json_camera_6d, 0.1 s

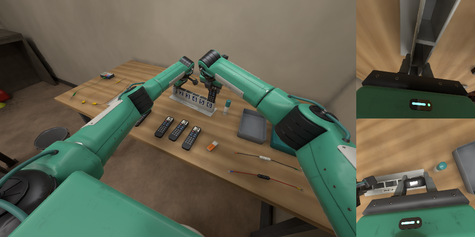R 191 -153 723, 31 34 89, 79 42 -44, 41. L -13 -182 906, -27 53 80, -60 56 -57, 27. Camera 539, 0 -72 -70
{"right": {"position": [0.191, -0.153, 0.723], "rotation": [0.523, -0.842, 0.134, 0.793, 0.423, -0.438], "gripper": 0.041}, "left": {"position": [-0.013, -0.182, 0.906], "rotation": [0.751, 0.639, -0.166, -0.602, 0.559, -0.570], "gripper": 0.027}}

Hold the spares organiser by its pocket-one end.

{"right": {"position": [0.191, -0.139, 0.736], "rotation": [0.523, -0.841, 0.135, 0.793, 0.424, -0.437], "gripper": 0.031}, "left": {"position": [-0.013, -0.182, 0.905], "rotation": [0.752, 0.638, -0.167, -0.602, 0.560, -0.569], "gripper": 0.017}}
